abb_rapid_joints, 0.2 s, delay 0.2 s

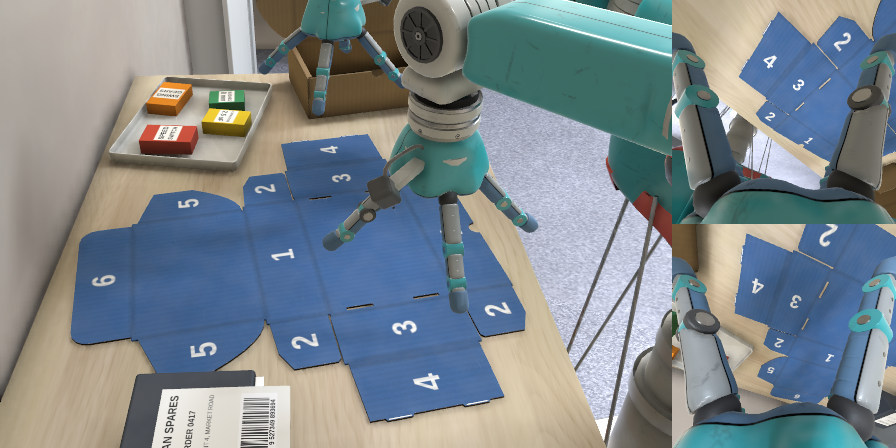R joints 87 65 -58 93 98 -104 -17, 501 -296 145, 0 -1 -100, 41 91 -1, 126, tips 0 -95 110, 95 0 110, 0 97 107, -97 0 108. L joints 117 40 -89 82 -63 86 58, 493 77 160, -1 0 -100, 100 -9 -1, 126, tips 0 94 110, 95 0 109, 0 -95 109, -95 0 109. Torso joints 308. Base. Camera 698 552 573, -18 -77 -61, -97 23 0
T_ROB_R: MoveAbsJ [87.2,65.4,-58.1,92.9,98.1,-104.3,-17.5], vmax, fine, tool0;
T_ROB_R: g_MoveTo 126.1;
T_ROB_R: Set_thumb [0.0,-95.0,109.5];
T_ROB_R: Set_index [94.9,0.0,109.7];
T_ROB_R: Set_middle [0.0,97.1,107.4];
T_ROB_R: Set_ring [-96.9,0.0,107.6];
T_ROB_L: MoveAbsJ [116.6,39.9,-89.4,81.8,-63.2,86.1,57.8], vmax, fine, tool0;
T_ROB_L: g_MoveTo 126.1;
T_ROB_L: Set_thumb [0.0,94.4,110.0];
T_ROB_L: Set_index [95.2,0.0,109.4];
T_ROB_L: Set_middle [0.0,-95.3,109.4];
T_ROB_L: Set_ring [-95.2,0.0,109.4];
Set_torso [307.7];
Set_base [0.0,0.0,0.0];

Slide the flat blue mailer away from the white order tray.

T_ROB_R: MoveAbsJ [85.3,62.2,-58.0,92.3,95.7,-102.5,-34.0], vmax, fine, tool0;
T_ROB_R: Set_thumb [0.0,-89.8,111.9];
T_ROB_R: Set_index [99.2,0.0,104.2];
T_ROB_R: Set_middle [0.0,80.5,118.5];
T_ROB_R: Set_ring [-80.5,0.0,118.5];
T_ROB_L: MoveAbsJ [115.0,35.8,-92.5,79.4,-63.4,81.9,74.5], vmax, fine, tool0;
T_ROB_L: Set_thumb [0.0,88.8,112.3];
T_ROB_L: Set_index [99.0,0.0,104.2];
T_ROB_L: Set_middle [0.0,-99.1,104.2];
T_ROB_L: Set_ring [-99.0,0.0,104.2];
